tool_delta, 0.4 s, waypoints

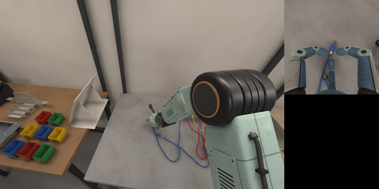R 72 653 480, -17 81 56, 98 16 8, 28, tips 0 -22 133, 19 11 133, -19 11 133. Base. Camera 1565, 0 66 75, 100 0 0

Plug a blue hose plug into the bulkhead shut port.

R501500503502496453501t500500499i500500499m500500500 B500500500
